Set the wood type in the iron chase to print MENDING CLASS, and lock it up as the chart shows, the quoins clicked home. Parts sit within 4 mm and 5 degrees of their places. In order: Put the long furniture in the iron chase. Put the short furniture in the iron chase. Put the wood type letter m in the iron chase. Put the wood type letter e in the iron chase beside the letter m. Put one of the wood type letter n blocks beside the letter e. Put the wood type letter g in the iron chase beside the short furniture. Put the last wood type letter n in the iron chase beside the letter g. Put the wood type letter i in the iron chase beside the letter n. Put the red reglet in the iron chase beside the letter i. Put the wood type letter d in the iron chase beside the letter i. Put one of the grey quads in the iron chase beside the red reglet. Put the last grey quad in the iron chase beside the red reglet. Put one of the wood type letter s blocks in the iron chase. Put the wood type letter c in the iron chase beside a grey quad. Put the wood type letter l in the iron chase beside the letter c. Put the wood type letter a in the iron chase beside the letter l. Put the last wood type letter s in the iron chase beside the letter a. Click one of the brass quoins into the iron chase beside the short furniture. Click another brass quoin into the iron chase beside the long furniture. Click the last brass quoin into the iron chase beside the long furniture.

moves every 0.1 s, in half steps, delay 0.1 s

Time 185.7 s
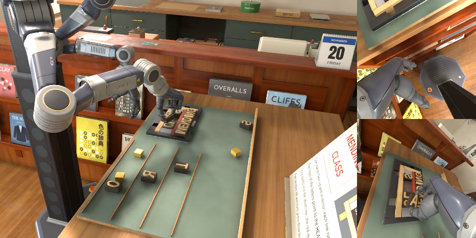C531 R496641496501600502574498567024t515520624i515572625m507545562r490543555l478542550e429596415 L443664544444583492418446519096t515512623i521394624m504394625r487393622l472396602e374603567

R509502534500582498500
R508504532498582500500
R506508532498582500500
R506510532498580500500e535534593
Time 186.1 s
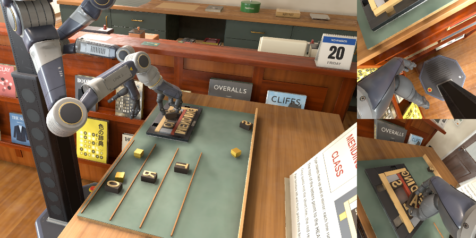C531 R499641503503600502599497512024t515520624i515572625m507545562r490543555l478542550e430611434 L443664544444583492418446519096t515512623i521394624m504394625r487393622l472396602e374603567

R504514526498568500500e539516577
R502518518498548500500
R500516508498526500500
R498508504498510500500
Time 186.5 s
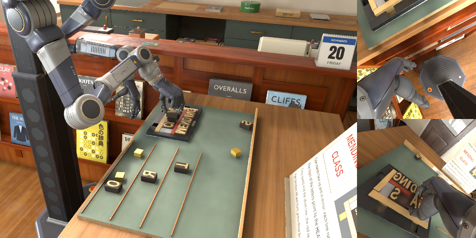C531 R500645507503600500597497475024t515520624i515572625m507545562r490543555l478542550e436613446 L443664545444582492418446519096t515512623i521394624m504394625r487393622l472396602e375603567

R496502500
hold
hold
R498508502494500502500
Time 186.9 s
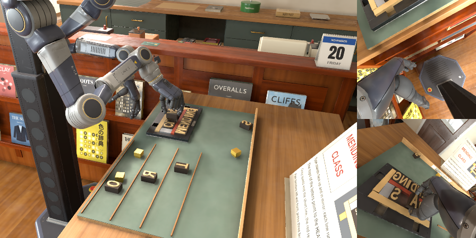C531 R500645507503600499596497473024t515520624i515572625m507545562r490543555l478542550e436613447 L443664544444583492418446519096t515512623i521394624m504394625r487393622l472396602e375603567

R500514504490500504500
R500516502492500502500
R500514500
R498510500
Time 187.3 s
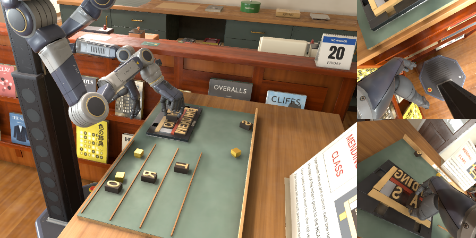C531 R500649507501600494596497474024t515520624i515572625m507545562r490543555l478542550e438613448 L443664545444582492418446519096t515512623i521394624m504394625r487393622l472396602e375603567

R496506500
R496504496
R496504494
hold
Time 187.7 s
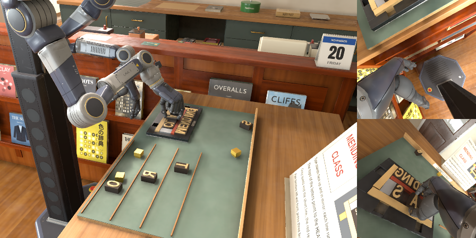C531 R500650506501600494596497474024t515520624i515572625m507545562r490543555l478542550e437614448 L443664545444583492418446519096t515512623i521394624m504394625r487393622l472396602e374603567

hold
Rt501508499i501492499
Rt500503500i500497500
R498502500t500499500i500501500
R498500500t500498500i500502500
R498492500t500496500i500503500
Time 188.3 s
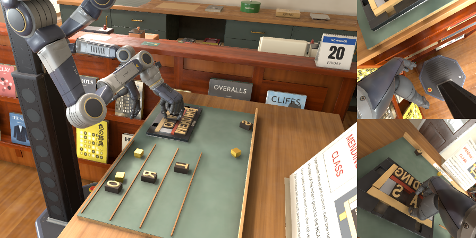C531 R500650506501600494596497474025t515519624i515574626m507545562r490543555l478542550e437614448 L443664545444583492418446519096t515512623i521394624m504394625r487393622l472396602e375603567

R500482498t500496500i500503500
R508472486500496500500i500503500m500500501r500499501l500499501
R518470470500492500500m500499505r500498504l500498503
R537476443502484500500m500499508l501497504e493484450
